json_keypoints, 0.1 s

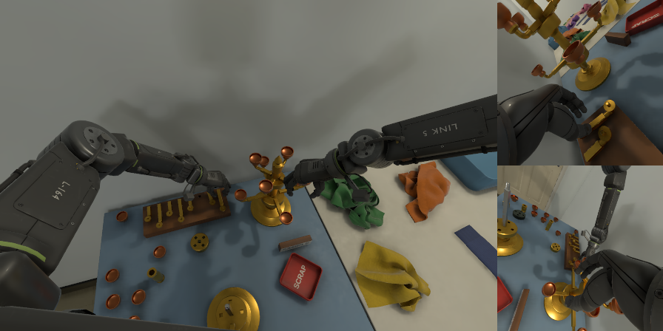R 434 -100 288, 0 0 -100, 14 99 0, 40, tips 13 13 104, 20 66 106, 5 66 105, -9 34 56, -18 33 50. L 532 145 76, 0 0 -100, -36 93 0, 18, tips 12 -24 104, 20 -55 105, 6 -55 105, -8 -34 56, -18 -32 50. Base. Head 5 53. Camera 129 6 793, 60 5 -80, 9 -100 0
{"right": {"points": [434.2, -100.5, 408.0, 429.3, -130.2, 288.0, 438.1, -70.5, 288.0], "thumb": [13.1, 12.8, 104.5], "index": [19.7, 65.7, 105.7], "middle": [4.8, 65.7, 105.4], "ring": [-8.6, 33.5, 55.5], "little": [-18.2, 33.1, 49.9]}, "left": {"points": [531.7, 145.2, 195.6, 525.1, 163.2, 75.7, 538.8, 127.6, 75.6], "thumb": [12.4, -24.1, 104.4], "index": [20.1, -54.9, 105.0], "middle": [5.6, -54.7, 105.4], "ring": [-8.1, -33.6, 55.6], "little": [-17.7, -32.5, 49.6]}, "base": [0.0, 0.0, 0.000], "head": [0.088, 0.924]}

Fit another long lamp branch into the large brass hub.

{"right": {"points": [434.5, -100.8, 408.1, 429.5, -130.1, 288.0, 438.2, -70.9, 288.1], "thumb": [13.2, 13.3, 104.5], "middle": [4.8, 65.8, 105.4], "ring": [-8.7, 33.4, 55.5], "little": [-18.0, 33.1, 50.0]}, "left": {"points": [531.1, 145.0, 194.0, 524.8, 163.3, 74.1, 538.7, 127.4, 74.0], "thumb": [12.5, -23.9, 104.5], "index": [20.0, -55.0, 105.0], "middle": [5.5, -54.8, 105.3], "ring": [-8.2, -33.4, 55.0], "little": [-17.5, -32.5, 49.7]}, "base": [0.1, 0.0, 0.000], "head": [0.085, 0.924]}
